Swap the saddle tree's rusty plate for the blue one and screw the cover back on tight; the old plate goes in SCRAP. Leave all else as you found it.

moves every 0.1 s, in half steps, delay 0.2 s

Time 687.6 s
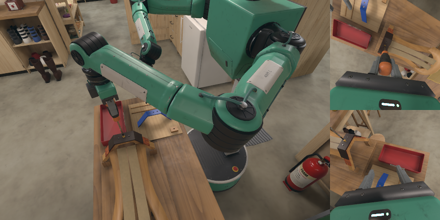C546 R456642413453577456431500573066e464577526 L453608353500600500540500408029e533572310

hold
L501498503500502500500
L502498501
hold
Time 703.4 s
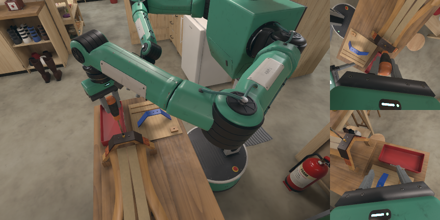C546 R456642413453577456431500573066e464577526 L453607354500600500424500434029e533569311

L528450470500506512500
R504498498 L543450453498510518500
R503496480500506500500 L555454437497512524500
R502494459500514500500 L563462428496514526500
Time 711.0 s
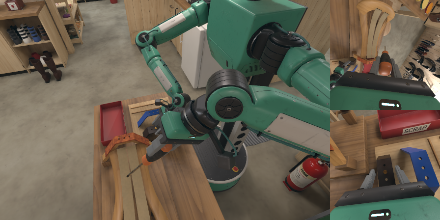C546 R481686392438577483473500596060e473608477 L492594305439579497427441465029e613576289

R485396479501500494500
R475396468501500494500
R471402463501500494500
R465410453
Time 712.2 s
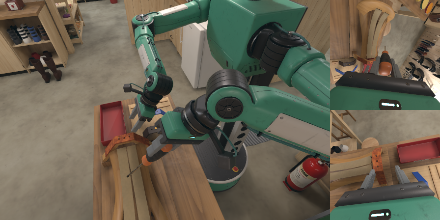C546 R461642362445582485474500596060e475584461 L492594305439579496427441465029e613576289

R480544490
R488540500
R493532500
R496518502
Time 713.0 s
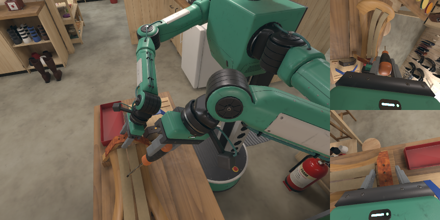C546 R452654354445582485473500596060e480592455 L492594305439579496427441465029e613576289

hold
hold
hold
hold
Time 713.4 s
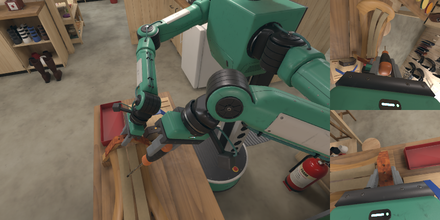C546 R452655354445582485473500596036e480592455 L492594305439579496427441465029e613576289

R502488504
R502478504
R501466503e498476499
R500462512
R493468542
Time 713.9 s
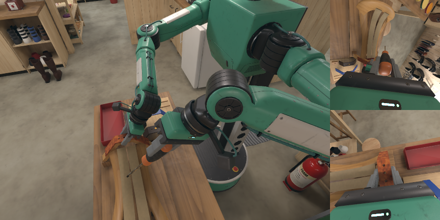C546 R452653354445582485473500596036e479591455 L492594305439579497427441465029e613576289

R480482575500504500500
R466496594500516500500
R460502595500528500500
R464506579500536500500
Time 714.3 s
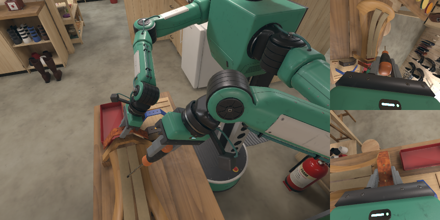C546 R450648362445582486474500597036e474587462 L492594304439579497427441465029e613577289

R470508561500538500500
R470508552500540500500
R469506551499540502500
R469504551499540502500
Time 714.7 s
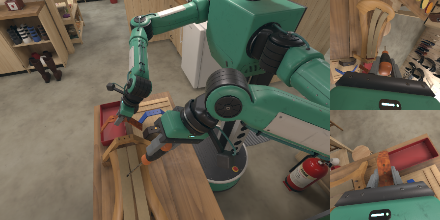C546 R442649378443582499497500600036e470588471 L492594305439579496427441465029e613577289

R471506551500540500500
R471506551500540500500
R472506549500540500500e503506495
R473506547500540500500e504506493
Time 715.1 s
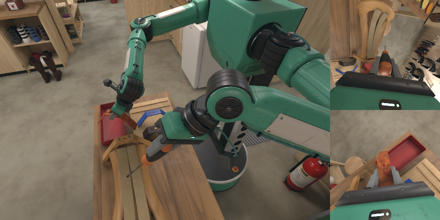C546 R435652388445582515527500596036e470591472 L492594305439579496427441465029e613577289

R473506547502540501500e506506494
R475510548502540501500
R474512550499540502500
R475518548499538502500
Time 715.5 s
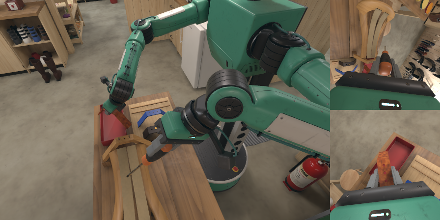C546 R429654398452582531554500584036e471592472 L492594305439579496427441465029e613576290

R475526548500538500500
R477540542500536500500
R479550539500532500500
R487546529500524500500
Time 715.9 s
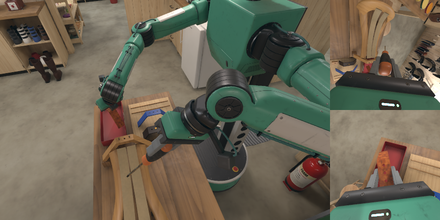C546 R423659408463582543576500566036e471596472 L492594305439579496427441465029e613576290

R492530521499518502500
R498512511
R501502506
R502496504
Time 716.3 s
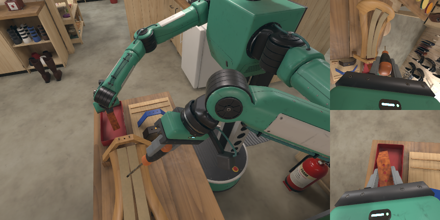C546 R419669414472582550587500550036e474602469 L492594305439579496427441465029e613576290

hold
R502498504
R502510504
R504524505
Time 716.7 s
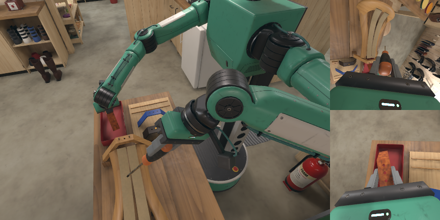C546 R419669414472582550587500549036e474603469 L492594305439579496427441465029e614576290

R505536503
R503542502
R502538504
R502528504
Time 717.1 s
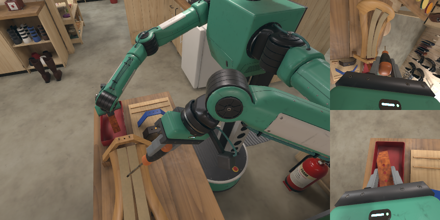C546 R419676414472582550587500549036e475605468 L492594305439579496427441465029e613576290

R502518504500500500500
R503512502
hold
hold
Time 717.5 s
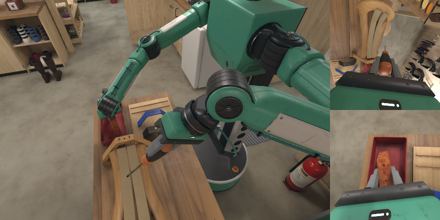C546 R419682414472582550587500549036e478609466 L492594305439579496427441465029e613576289

R502500504
hold
R502496504
hold
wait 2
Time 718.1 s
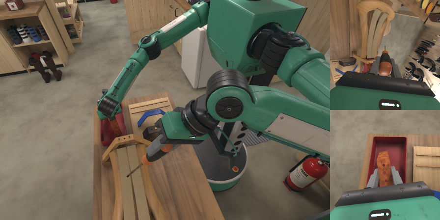C546 R419682414472582550587500549036e478610465 L492594305439579496427441465029e613576290

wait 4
R503496502500500500520
R502496504
hold
R502498504
